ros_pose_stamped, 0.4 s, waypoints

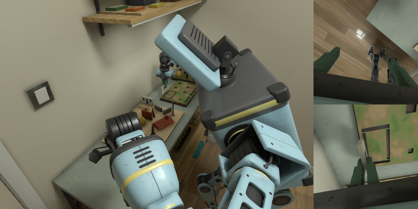R 367 -578 93, 0 0 -100, -93 36 0, 7. L 408 301 244, -1 0 -100, 0 -100 0, 110. Base. Camera 290 624 741, 10 -82 -56, -100 -9 -4
right_pose: {position: {x: 0.3674, y: -0.5780, z: 0.0929}, orientation: {x: 0.567, y: -0.824, z: 0.000, w: 0.001}}
right_gripper: {position: 0.0070}
left_pose: {position: {x: 0.4080, y: 0.3012, z: 0.2444}, orientation: {x: -1.000, y: -0.001, z: 0.003, w: 0.001}}
left_gripper: {position: 0.1100}
base: {forward: 0.0000, left: 0.0000, turn_left: 0.000}

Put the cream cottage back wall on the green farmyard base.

right_pose: {position: {x: 0.3619, y: -0.5846, z: 0.0890}, orientation: {x: 0.541, y: -0.841, z: 0.001, w: 0.005}}
right_gripper: {position: 0.0002}
left_pose: {position: {x: 0.4080, y: 0.3012, z: 0.2443}, orientation: {x: -1.000, y: -0.001, z: 0.003, w: 0.002}}
base: {forward: -0.0001, left: 0.0001, turn_left: 0.000}
